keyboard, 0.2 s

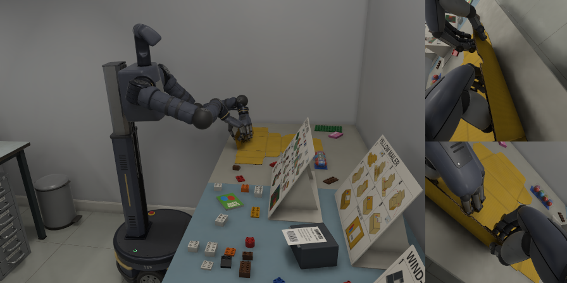R 98 665 1785, 1 100 0, 100 -1 -4, 7, tips 12 38 122, 20 62 124, 4 58 122, -13 62 122, -28 64 109. L 153 709 1899, 17 98 -3, 14 1 99, 62, tips 15 -8 124, 21 -86 125, 4 -85 125, -12 -86 122, -28 -88 109. Base. Camera 726, -2 36 93, 100 5 0

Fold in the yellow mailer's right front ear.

R> d1 s3 x2 thumb 0 0 1 index 1 0 1 ring 0 1 0 little 0 1 0 L> x1
